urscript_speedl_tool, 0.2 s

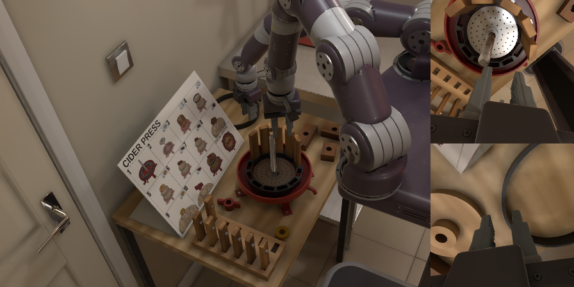R -24 1160 1244, -1 100 -1, -57 0 82, 25. L 66 978 969, 0 100 1, 100 0 5, 28. Base. Camera 1219, -9 72 69, 99 12 0

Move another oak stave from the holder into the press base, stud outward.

speedl(in_tool([0.002, 0.001, 0.001, 0.00, 0.00, 0.00]), a=5) # right
rq_move(186) # right
speedl(in_tool([-0.130, -0.240, 0.003, 0.01, -0.01, 0.57]), a=5) # left
rq_move(180) # left
set_base([0.000, 0.000, 0.00])
